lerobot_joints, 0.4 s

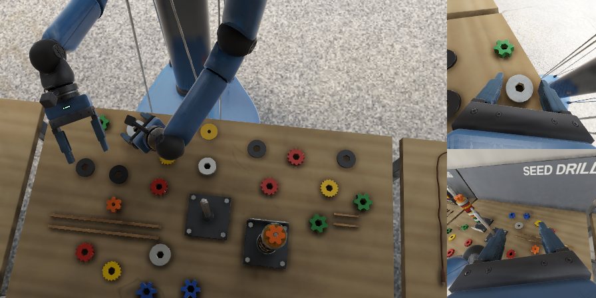R joints 12 -25 140 33 -60 146, 446 -185 300, 84 31 -45, 34 -94 0, 70. L joints -36 9 67 48 -85 76, 288 -139 33, -49 -56 -67, -75 66 0, 74. Torso joints 783. Base. Camera 733 128 1220, -30 0 -95, 2 100 -1
{"right_j1.pos": 12.1, "right_j2.pos": -25.3, "right_j3.pos": 139.7, "right_j4.pos": 33.2, "right_j5.pos": -60.1, "right_j6.pos": 146.0, "right_grip.pos": 74, "left_j1.pos": -35.9, "left_j2.pos": 8.9, "left_j3.pos": 67.1, "left_j4.pos": 48.1, "left_j5.pos": -84.6, "left_j6.pos": 76.4, "left_grip.pos": 79, "t1.pos": 782.9, "forward.pos": 0.0, "left.pos": 0.0, "turn_left.pos": 0.0}

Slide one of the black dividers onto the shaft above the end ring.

{"right_j1.pos": 12.0, "right_j2.pos": -25.3, "right_j3.pos": 139.8, "right_j4.pos": 33.1, "right_j5.pos": -60.1, "right_j6.pos": 146.0, "right_grip.pos": 74, "left_j1.pos": -36.0, "left_j2.pos": 8.8, "left_j3.pos": 65.1, "left_j4.pos": 48.3, "left_j5.pos": -81.9, "left_j6.pos": 75.3, "left_grip.pos": 79, "t1.pos": 782.9, "forward.pos": 0.1, "left.pos": -0.1, "turn_left.pos": 0.0}
